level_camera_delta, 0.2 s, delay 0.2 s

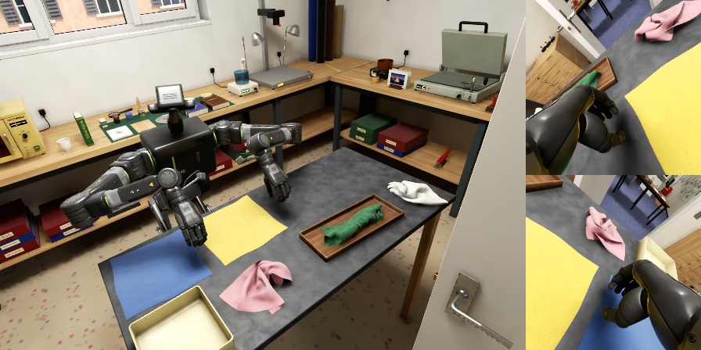R -277 740 786, 0 100 0, 59 0 -81, 31, tips 15 24 124, 21 70 125, 4 70 125, -12 70 122, -27 72 110. L -10 739 979, 0 100 0, -59 0 81, 31, tips 15 -24 124, 21 -70 125, 4 -70 125, -12 -70 121, -28 -72 109. Base. Camera 823, -4 54 84, 100 8 0

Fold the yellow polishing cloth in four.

R503534538500499500499t500500500i500499500m500500500r500499500l500500500 L461535515500500500499t500500500i500500500m500500500r500501500l500500500 B500500500
